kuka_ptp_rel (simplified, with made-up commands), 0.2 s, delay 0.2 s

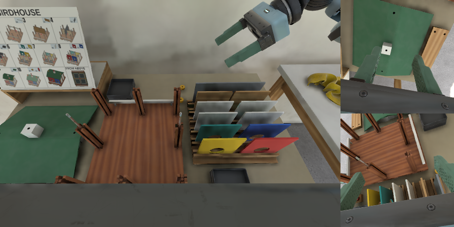R joints 119 49 -82 90 -46 70 -49, 535 -146 1094, -6 77 -63, 99 -1 -11, 110. L joints 146 72 -98 107 -74 108 -52, 424 410 1104, -1 1 -100, -100 -2 1, 50. Torso joints 418. Base. Head 0 56. Camera 180 0 1313, 57 0 -83, 0 -100 0

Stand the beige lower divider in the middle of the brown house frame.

R: PTP_REL {A1 4.50, A2 -2.60, A3 -5.40, A4 -1.77, A5 -5.31, A6 4.58, A7 0.02}
L: PTP_REL {A1 0.06, A2 0.01, A3 0.03, A4 0.00, A5 0.03, A6 0.05, A7 0.00}
